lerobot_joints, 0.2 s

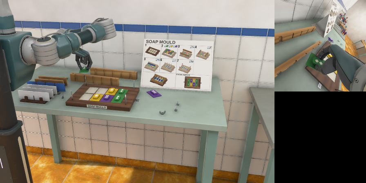R joints 99 32 -106 109 -105 112 -31, 497 -140 129, -1 -4 -100, 25 -97 3, 21, tips 15 28 124, 24 64 126, 6 64 125, -10 42 56, -22 42 51. Torso joints 703. Base. Camera -938 -773 669, 89 19 -42, 21 -98 -1
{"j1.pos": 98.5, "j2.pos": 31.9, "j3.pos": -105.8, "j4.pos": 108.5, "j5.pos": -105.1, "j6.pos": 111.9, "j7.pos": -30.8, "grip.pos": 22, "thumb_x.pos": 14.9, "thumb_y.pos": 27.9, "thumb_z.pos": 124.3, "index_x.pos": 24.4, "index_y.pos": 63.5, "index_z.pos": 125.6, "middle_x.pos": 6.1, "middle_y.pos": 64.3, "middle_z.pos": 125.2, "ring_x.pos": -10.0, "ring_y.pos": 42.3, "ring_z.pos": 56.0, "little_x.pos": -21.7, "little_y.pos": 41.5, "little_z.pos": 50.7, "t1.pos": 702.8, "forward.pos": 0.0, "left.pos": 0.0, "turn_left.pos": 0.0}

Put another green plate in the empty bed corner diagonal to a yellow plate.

{"j1.pos": 111.1, "j2.pos": 35.2, "j3.pos": -122.9, "j4.pos": 117.0, "j5.pos": -94.1, "j6.pos": 102.9, "j7.pos": -19.5, "grip.pos": 7, "thumb_x.pos": 16.7, "thumb_y.pos": 44.2, "thumb_z.pos": 119.6, "index_x.pos": 22.9, "index_y.pos": 54.0, "index_z.pos": 122.7, "middle_x.pos": 5.7, "middle_y.pos": 56.7, "middle_z.pos": 122.5, "ring_x.pos": -10.1, "ring_y.pos": 42.5, "ring_z.pos": 55.9, "little_x.pos": -21.3, "little_y.pos": 41.5, "little_z.pos": 50.5, "t1.pos": 701.3, "forward.pos": 0.0, "left.pos": 0.0, "turn_left.pos": 0.0}
